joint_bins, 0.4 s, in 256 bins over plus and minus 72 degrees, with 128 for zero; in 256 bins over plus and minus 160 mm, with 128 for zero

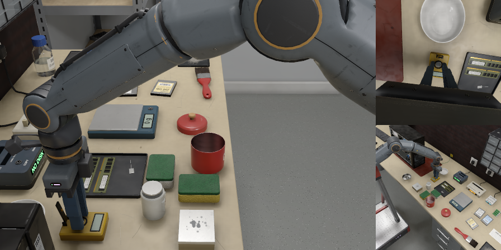R joints -70 53 72 0 55 -20, 299 689 35, 0 1 -100, 100 0 0, 26. Torso joints 592. Camera -253 445 639, 83 2 -56, 2 -100 -1

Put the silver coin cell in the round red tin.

128 129 128 128 128 128 39 128
